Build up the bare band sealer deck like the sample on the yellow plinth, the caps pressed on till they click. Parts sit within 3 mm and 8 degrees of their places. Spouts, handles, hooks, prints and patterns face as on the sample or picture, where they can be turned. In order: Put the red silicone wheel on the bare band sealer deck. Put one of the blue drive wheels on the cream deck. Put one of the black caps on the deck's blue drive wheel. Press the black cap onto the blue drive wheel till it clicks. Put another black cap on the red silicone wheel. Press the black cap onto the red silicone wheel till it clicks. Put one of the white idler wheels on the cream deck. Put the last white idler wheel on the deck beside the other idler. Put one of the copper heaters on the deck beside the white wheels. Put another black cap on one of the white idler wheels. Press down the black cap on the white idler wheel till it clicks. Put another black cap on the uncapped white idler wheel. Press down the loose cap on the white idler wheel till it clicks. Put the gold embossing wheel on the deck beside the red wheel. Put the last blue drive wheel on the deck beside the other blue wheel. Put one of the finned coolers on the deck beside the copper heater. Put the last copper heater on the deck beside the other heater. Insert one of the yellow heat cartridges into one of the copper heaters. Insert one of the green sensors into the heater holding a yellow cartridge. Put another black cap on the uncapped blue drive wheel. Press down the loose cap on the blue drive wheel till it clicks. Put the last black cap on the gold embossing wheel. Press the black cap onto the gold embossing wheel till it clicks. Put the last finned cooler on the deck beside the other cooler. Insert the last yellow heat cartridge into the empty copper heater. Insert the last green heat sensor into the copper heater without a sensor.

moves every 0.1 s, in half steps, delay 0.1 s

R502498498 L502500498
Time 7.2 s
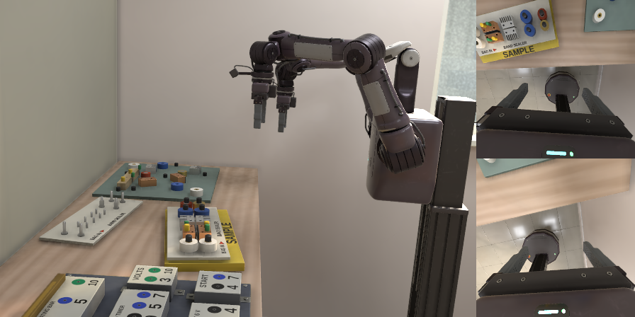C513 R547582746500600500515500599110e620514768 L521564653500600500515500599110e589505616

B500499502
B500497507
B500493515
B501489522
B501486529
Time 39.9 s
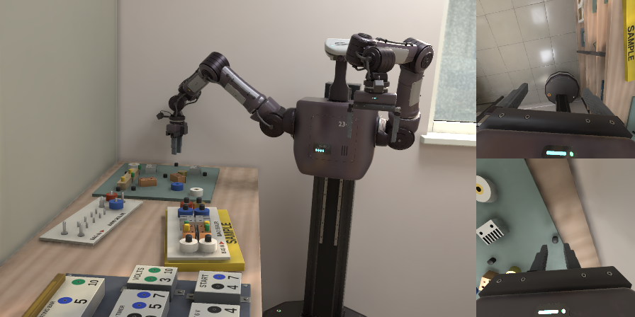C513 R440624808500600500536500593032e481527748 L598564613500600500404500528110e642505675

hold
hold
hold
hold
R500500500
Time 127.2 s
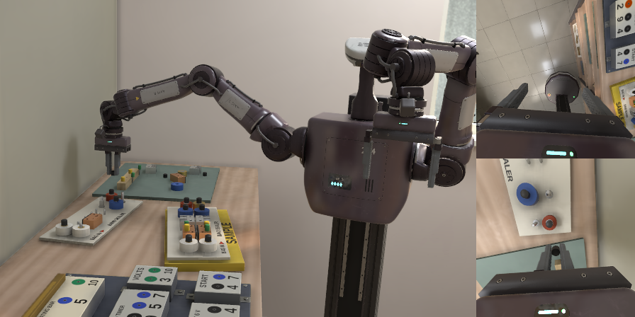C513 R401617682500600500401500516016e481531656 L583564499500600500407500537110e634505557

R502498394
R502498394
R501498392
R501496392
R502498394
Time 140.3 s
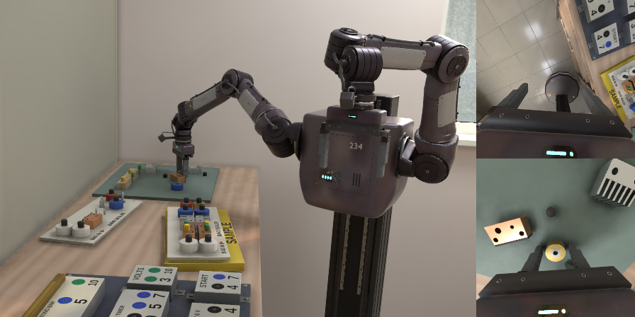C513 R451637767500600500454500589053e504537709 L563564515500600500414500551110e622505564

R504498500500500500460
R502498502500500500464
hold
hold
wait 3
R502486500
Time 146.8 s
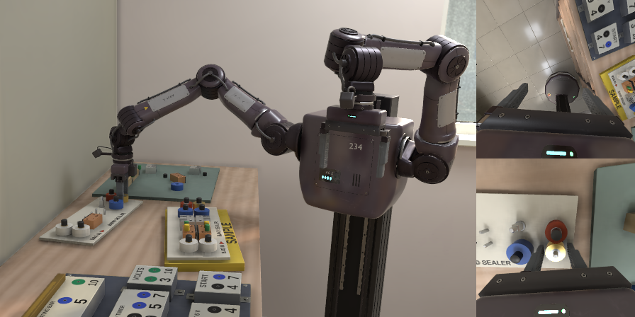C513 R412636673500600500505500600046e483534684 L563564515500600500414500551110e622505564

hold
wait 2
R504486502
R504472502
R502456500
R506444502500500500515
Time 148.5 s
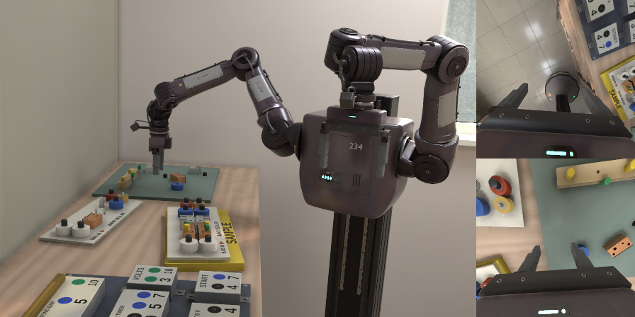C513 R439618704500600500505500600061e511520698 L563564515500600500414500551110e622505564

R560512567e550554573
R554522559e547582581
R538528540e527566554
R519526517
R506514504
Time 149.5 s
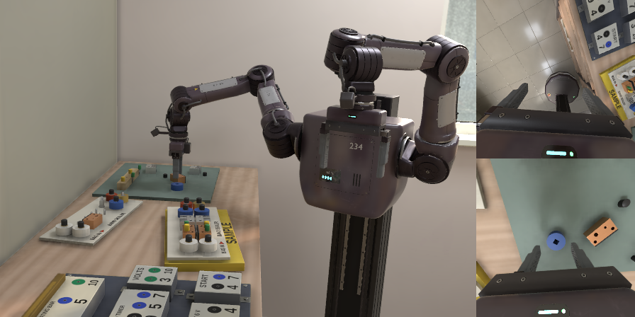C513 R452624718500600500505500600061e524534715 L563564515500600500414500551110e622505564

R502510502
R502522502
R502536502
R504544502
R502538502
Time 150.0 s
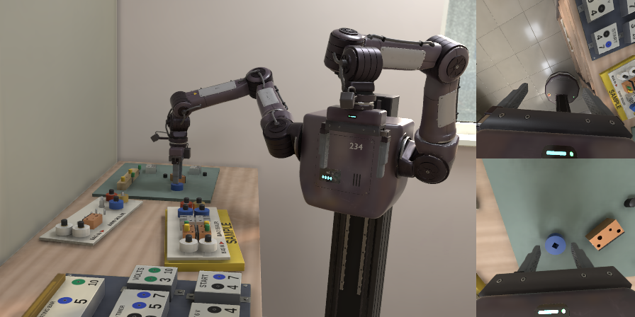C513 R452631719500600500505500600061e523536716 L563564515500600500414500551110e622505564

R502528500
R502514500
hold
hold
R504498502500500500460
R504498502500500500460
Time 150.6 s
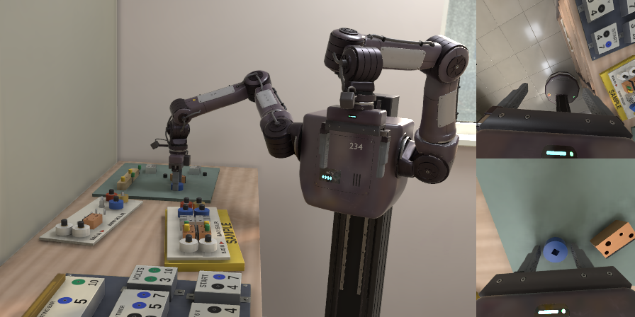C513 R452636719500600500505500600061e522539718 L563564515500600500414500551110e622505564

R502498500500500500460
R502498500500500500460
R502498500500500500460
R502498502500500500490
R502498502500500500490
R504498500500500500490
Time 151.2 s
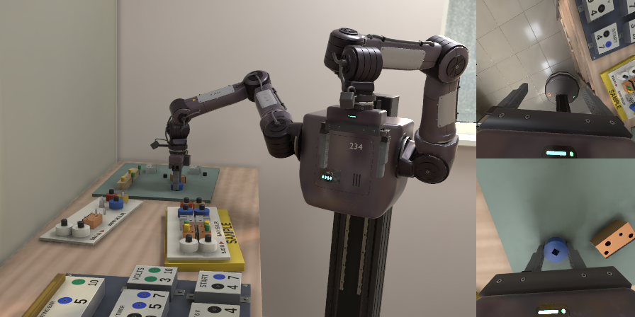C513 R452636719500600500505500600044e522539717 L563564515500600500414500551110e622505564

hold
hold
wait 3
R502484502
R502470502
R502454500
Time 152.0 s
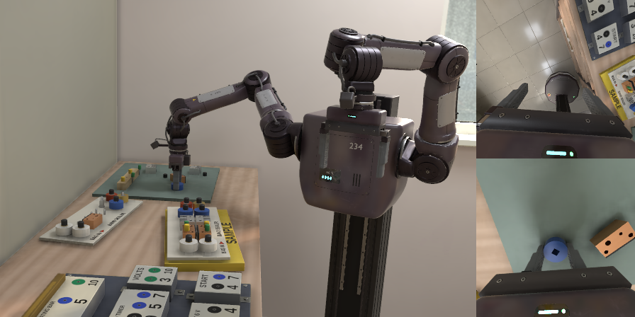C513 R452635719500600500505500600044e522539717 L563564515500600500414500551110e622505564

R500442500
R486436493500498500500
R465440484500494500500
R438456468500488500500
R417472455500484500500
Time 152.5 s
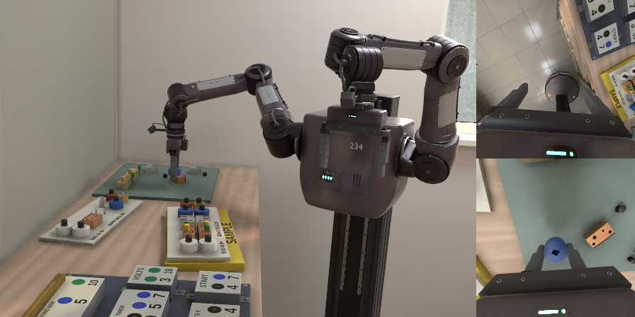C513 R448620717500600500503500600044e521533713 L564564515500600500414500551110e622505564

R411486445500482500500e413488449
R414494441500480502500e419490445
R420496435500480502500
R426496430498480502500
R431496424498480502500e432508438
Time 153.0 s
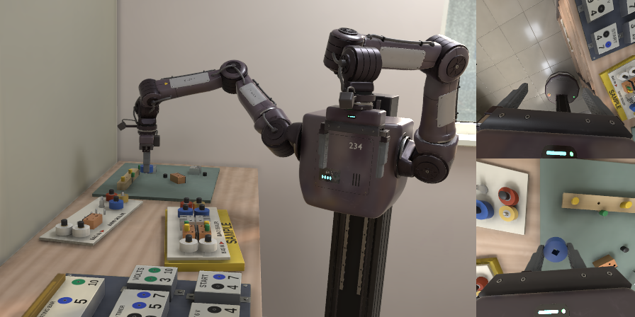C513 R424617702500600501485500599044e499531700 L563564515500600500414500551110e622505564

R435498420500482502500e438502428
R441498413500482500500e441506425
R446498409500480500500
R454504407500480502500
R462510408498482502500
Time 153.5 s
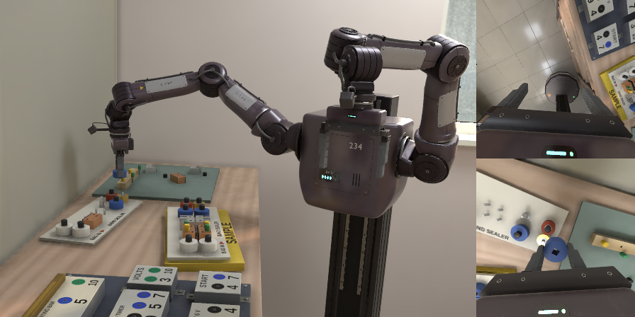C513 R406616678501600500467500595044e482533681 L563564515500600500414500551110e623505564

R471520418498486502500
R480532433500490500500
R490532463
R499526488
R504512500498500502500
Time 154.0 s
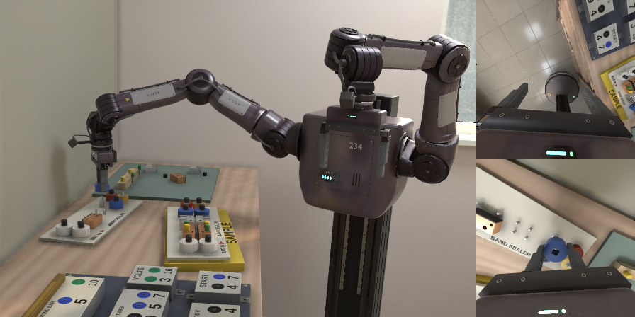C513 R398624658501600501457500590044e474538668 L563564515500600500414500551110e623505564

R504502502
hold
hold
R504502500
R504506502
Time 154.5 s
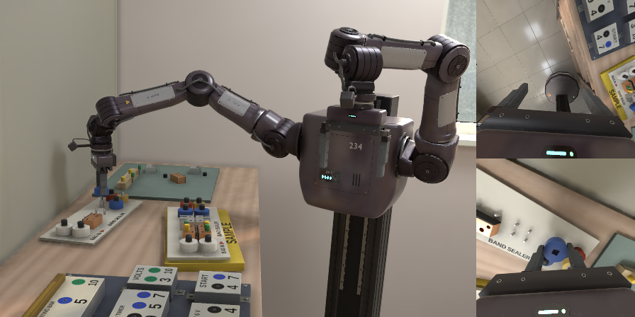C513 R398626658500600500457500590044e474539669 L563564515500600500414500551110e623505564

R504506502
R504506502
R504510502
R504512500
R504514500
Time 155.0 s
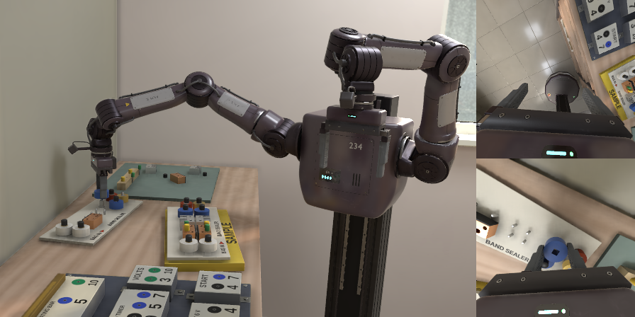C513 R398628658500600500456500590044e474540670 L563564515500600500414500551110e623505564

R504512502
R504506502
hold
hold
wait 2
R504506502
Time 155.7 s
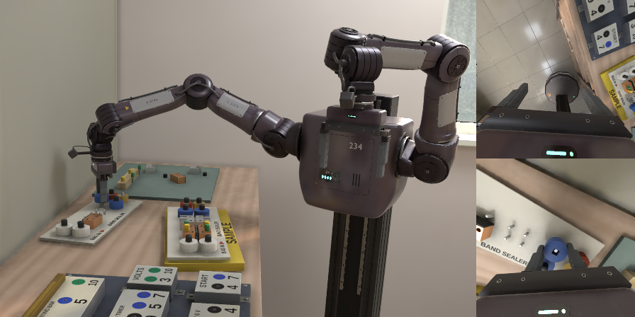C513 R398631658500600500457500590044e473542670 L563564515500600500414500551110e623505564

R504514502
R504518500
R502516500500502500511
hold
R504500500
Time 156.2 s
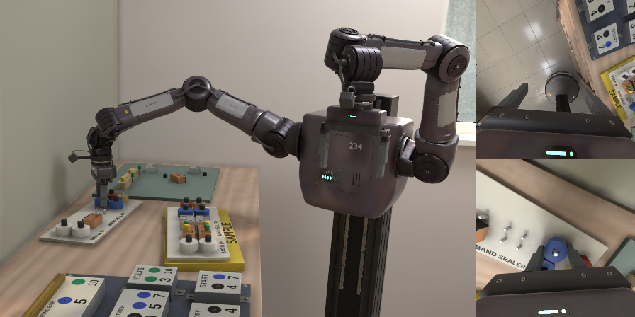C513 R398635658500600500457500590044e472544671 L563564515500600500414500551110e623505564

hold
hold
R504498502
hold
hold
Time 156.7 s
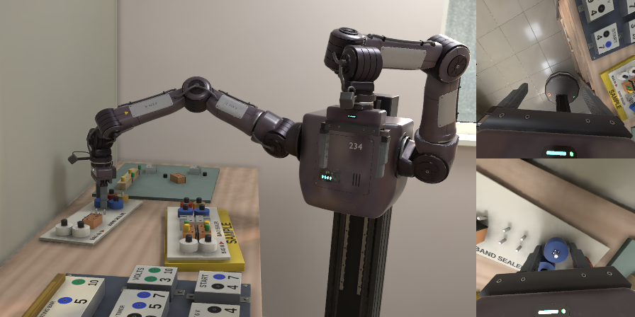C513 R398636658500600500457500590055e472544671 L563564515500600500414500551110e623505564

hold
hold
R504484500
R504470502
R504452502
R506440506500500502512
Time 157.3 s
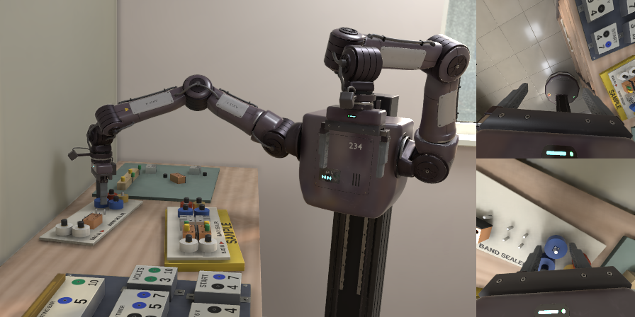C513 R398632658500600500457500590055e473542671 L563564515500600500414500551110e623505564

R518436527
R531442554500504500500e526466525
R543458578500508500500
R550478591500510500500
R554492595500512498500
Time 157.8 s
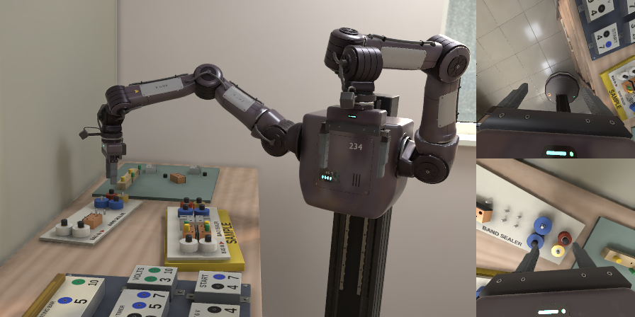C513 R405618671499600500461500592067e480534678 L564564515500600500414500551110e623505564

R554496595502512498500
R554498595502512500500e543488550
R552498595500512500500e545488543
R554498597500514500500e542492538
R552498597500514500500
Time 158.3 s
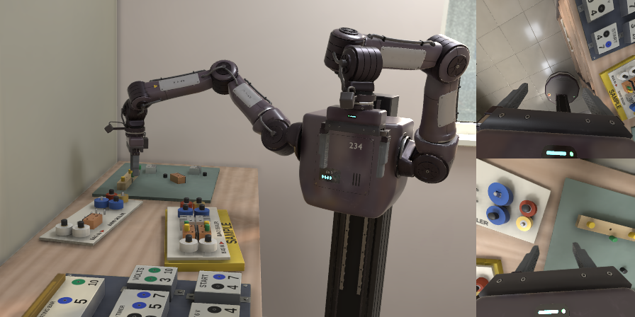C513 R419618698500600500472500596067e493531695 L563564515500600500414500551110e623505564

R552498597500512500500
R552496597502512500500
R552496595502514500500
R552498595500514500500
R552498597500512500500
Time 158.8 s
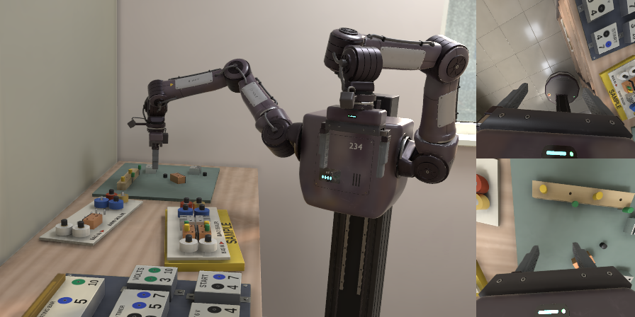C513 R432618724500600500485500599067e504530703 L563564515500600500414500551110e622505564

R552498597500512500500
R552498595500514500500
R552498595502514500500
R552498597502512500500
R552498597500512500500
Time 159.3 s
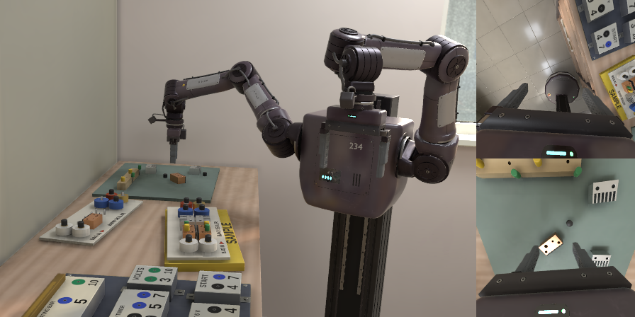C513 R446618751500600500497500600067e510532708 L563564515500600500414500551110e622505564

R552502597500512500500
R552506595502512500500
R547516585502510500500
R538524572500506500500
R527526546
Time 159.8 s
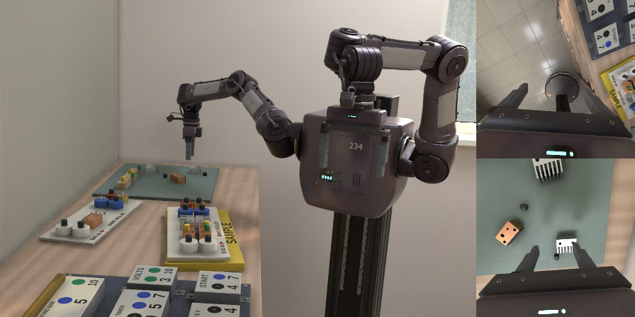C513 R459620776500600499507501600067e507539712 L563564515500600500414500551110e622505564

R513524521
R506512506
R504502502
hold
hold
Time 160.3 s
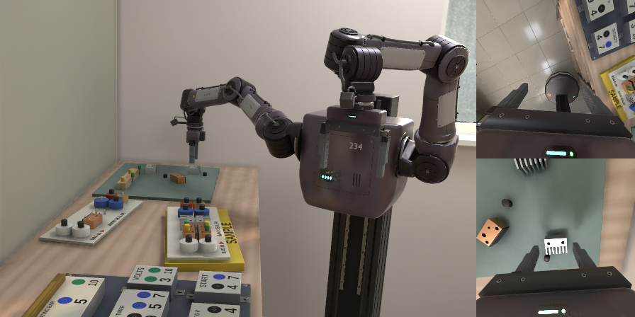C513 R461624781500600500508500600067e506545714 L563564515500600500414500551110e622505564

R502510500
R504522500
R504536500500502500500
R504542500
R502538500
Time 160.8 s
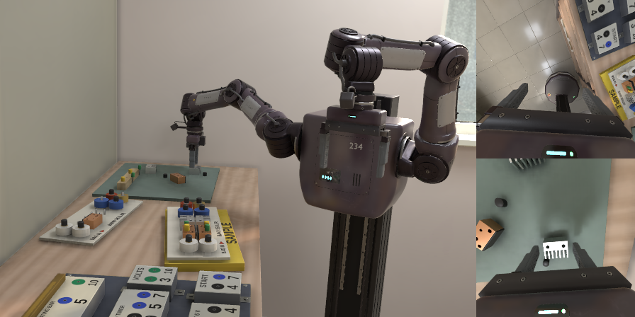C513 R462631781500600500509500600067e506547715 L563564515500600500414500551110e622505564

R502526500
R502512500
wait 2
R504498500500500500460
R504498500500500500460
R502498500500500500460
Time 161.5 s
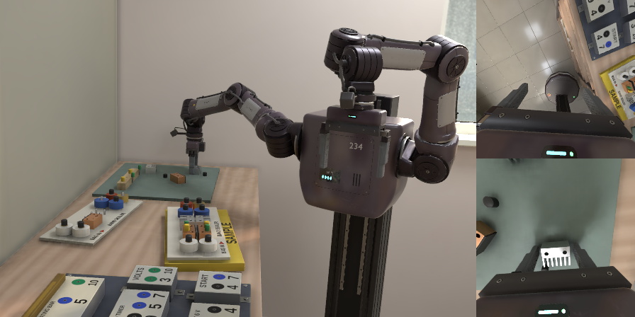C513 R462636781500600500509500600067e507550716 L563564515500600500414500551110e622505564

R502498500500500502460
R502500500500500502460
R502500500500500500490
R502500500500500500490
R502500500500500500490
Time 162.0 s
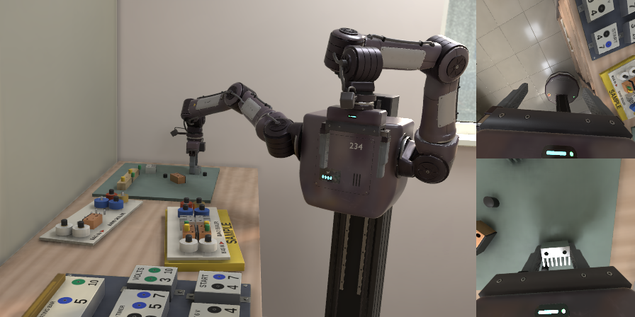C513 R462636781500600500509500600051e507550716 L564564515500600500414500551110e622505564

hold
hold
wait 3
R504486500
R504470500
R504450502e501472490
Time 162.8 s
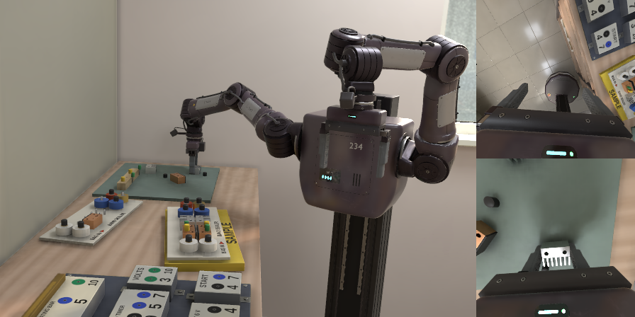C513 R462635781500600500509500600051e507550716 L563564515500600500414500551110e622505564

R502438496
R495432478
R485438457
R476456429
R466474408
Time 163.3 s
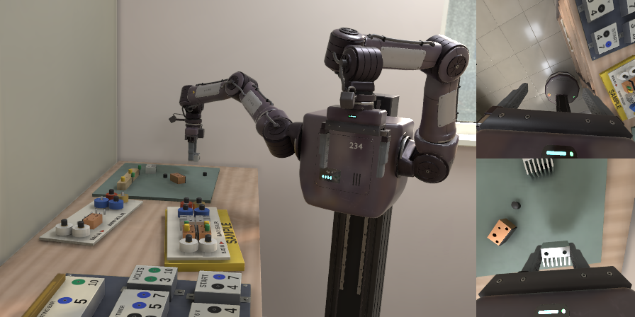C513 R460619776500600500509500600051e508539712 L563564515500600500414500551110e622505564

R462486398500502500500
R462494398
R462498398498502500500
R462498398
R462498398498502500500
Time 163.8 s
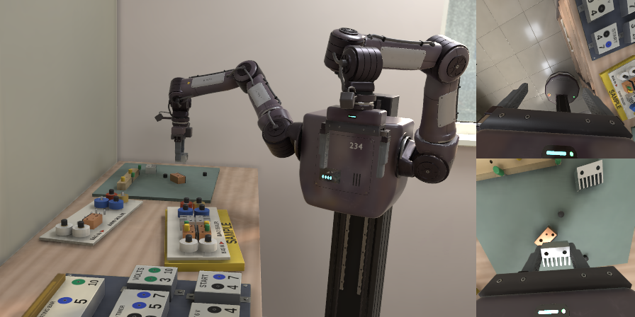C513 R449616749500600501510499599051e514531710 L563564515500600500414500551110e622505564

R464498398e489494491
R464498398e483496489
R462498398500502500500e475502489
R462498398e469506488
R462498398498502500500e465508484
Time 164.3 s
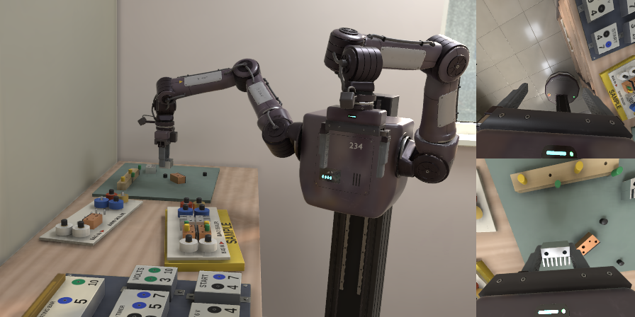C513 R438616721500600501512499599051e511529707 L563564515500600500414500551110e622505564

R462498398e459508480
R462498398e456500471
R462498398500502500500e454496461
R462498398e449500459
R462496398e451496451
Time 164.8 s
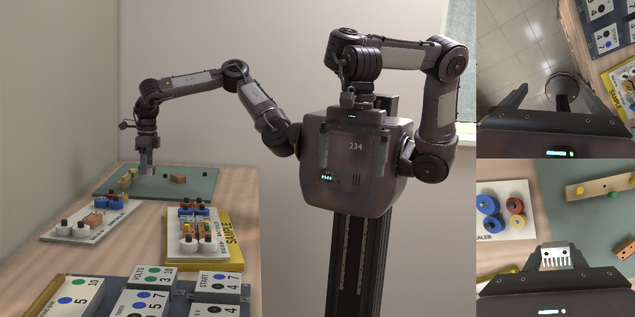C513 R426616692500600500513500599051e500530700 L563564515500600500414500551110e622505564

R462496400498502502500e451500447
R462498398e449510447
R462498398500502500500e446514441
R462498400500502500500e446514433
R462500400e451514425
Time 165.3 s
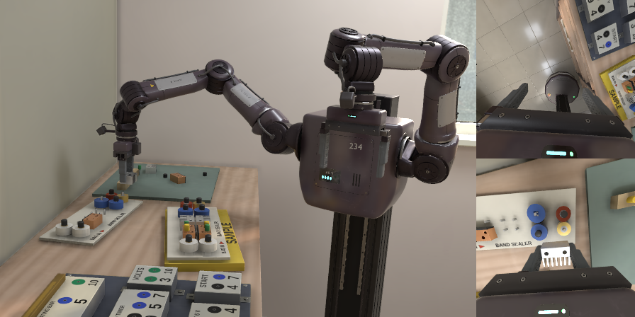C513 R415616664500600501515499599051e486531686 L563564515500600500414500551110e623505564

R464506400498502502500e457514418
R466516406e461518418
R476532431e464528440
R488544461
R495540484
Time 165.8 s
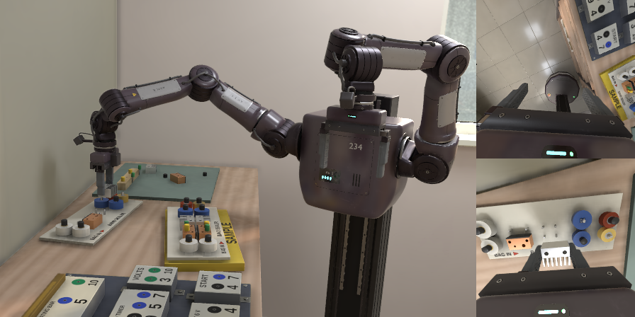C513 R405621638500600501516499599051e475535666 L563564515500600500414500551110e623505564

R500528498
R504514500
hold
hold
R502496502
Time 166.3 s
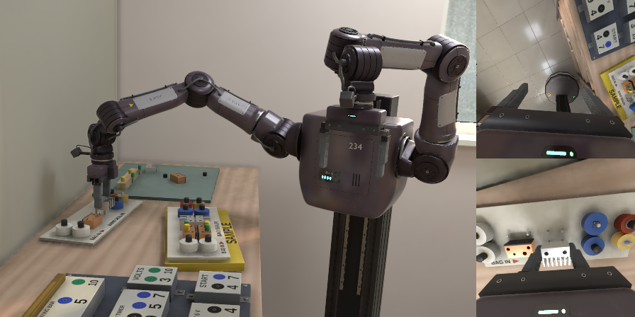C513 R404628636500600500516500599051e473539666 L563564515500600500414500551110e623505564

R502498504
R504506504
R504514502
R504514502
R502508500
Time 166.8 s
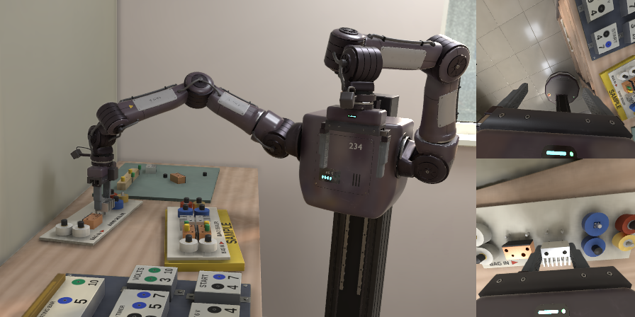C513 R404630636500600500516500599051e473540666 L563564515500600500414500551110e623505564

R504506500
R504504502
R504502502
hold
hold
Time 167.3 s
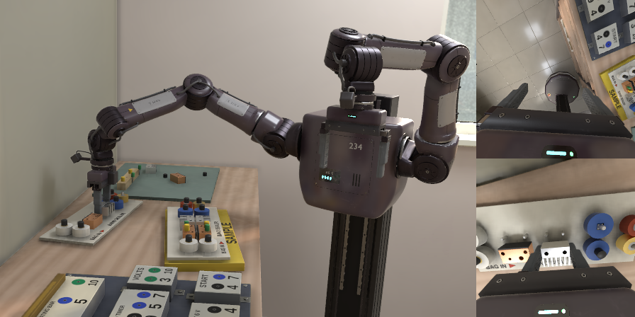C513 R404633636500600500516500599051e472541666 L563564515500600500414500551110e623505564

hold
R504502502
R502508502
R502512502
R502510502500500500510
R504506502
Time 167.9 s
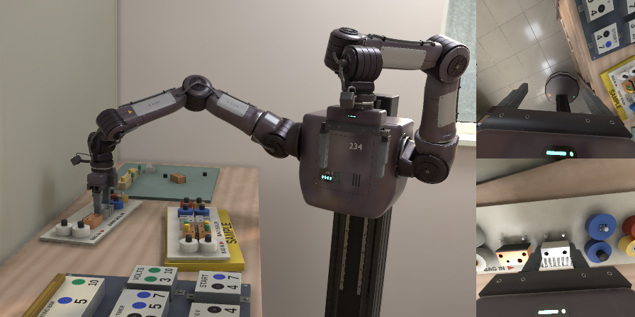C513 R404635636500600500516500599051e472542666 L563564515500600500414500551110e623505564

hold
hold
hold
hold
R504484500
R504468500
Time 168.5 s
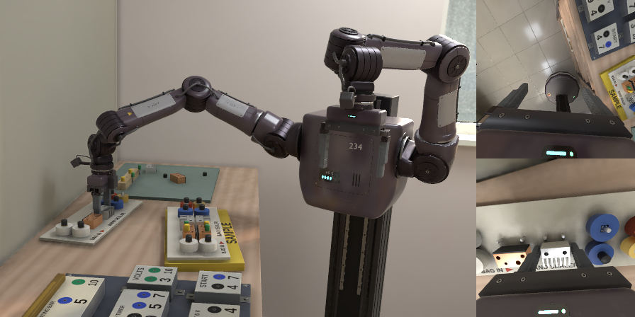C513 R404636636500600500516500599061e472543666 L563564515500600500414500551110e623505564

R502452502
R504444506500500500514
R505438524500498500500
R507440552500494500500
R511456579500488500500
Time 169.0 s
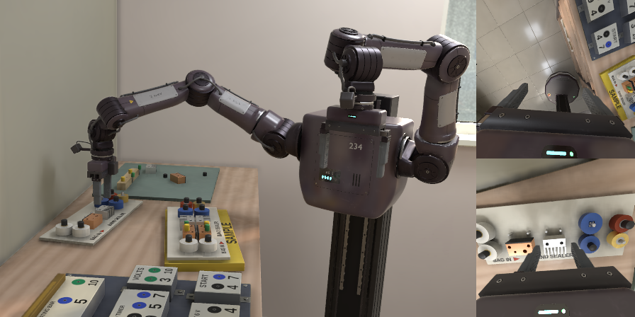C513 R404624638500600500516500599061e474538667 L563564515500600500414500551110e623505564

R514474597500482500500
R516490605500480500500e523490545
R520496605502480500500
R526496603502478500500
R528496602502478500500
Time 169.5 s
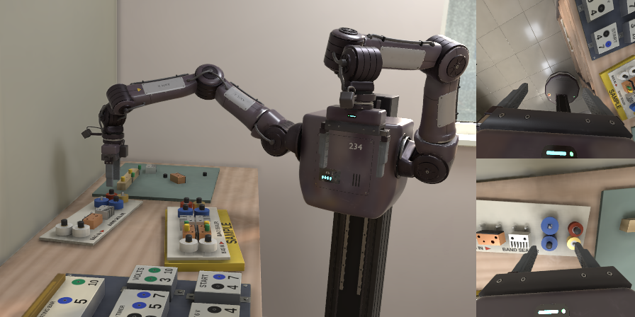C513 R407618664500600499500501600075e481534680 L563564515500600500414500551110e622505564

R532498602502478500500
R536498602500478500500
R538498600500478500500e536484530
R542498598502480500500e536482524
R546498595502480500500e536484524
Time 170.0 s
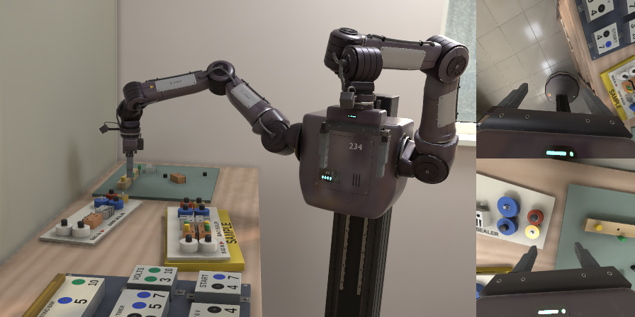C513 R415617692500600499478501598075e491531692 L563564515500600500414500551110e622505564

R550498595500478500500e536488524
R554498595500478500500e537488522
R558498593500478500500
R559498589502480500500
R561498586502480500500
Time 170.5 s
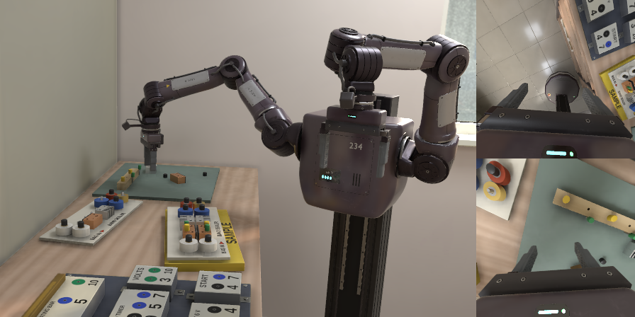C513 R429618718500600499458501591075e502527699 L563564515500600500414500551110e622505564

R565500584500478500500
R567506580500480500500
R564516572500484500500
R556522561500490500500
R536526538
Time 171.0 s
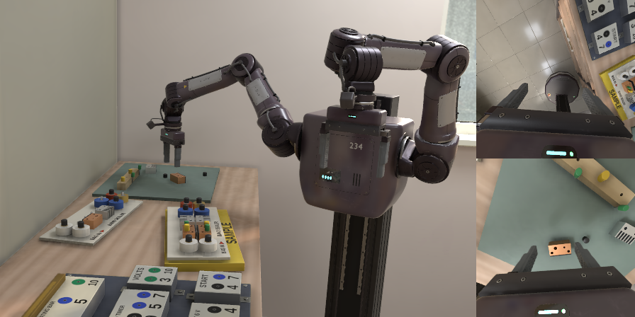C513 R446620740500600499442501582075e512525704 L564564515500600500414500551110e622505564

R517522517502498502500
R506512504
R502502500
hold
hold
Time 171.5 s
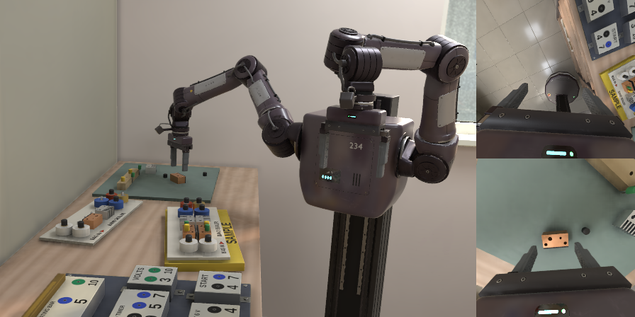C513 R450624746499600500440500580075e514527707 L563564515500600500414500551110e622505564

R502510502
R502522502
R502536500
R504542500
R504538500
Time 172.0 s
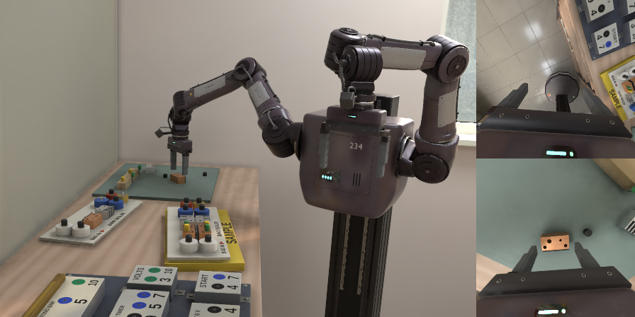C513 R450629746500600500440500580075e514529708 L563564515500600500414500551110e622505564

R502526500500500500500
R502512500
hold
hold
R502498500500500500460
